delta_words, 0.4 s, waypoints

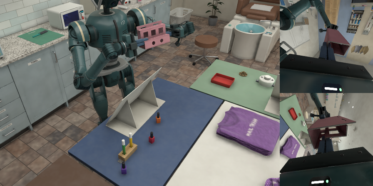R 20 506 1157, 84 -1 54, -15 -97 21, 2. L 107 524 1263, -84 -1 -54, 54 -18 -82, 2. Base. Camera 1841, -1 59 81, 100 2 0

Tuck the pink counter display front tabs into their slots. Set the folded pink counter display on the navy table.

R up 4 away 3 tipaway 4 ccw 1 tipleft 3 close 2 L right 2 near 2 tipaway 1 ccw 1 close 2 B500500500
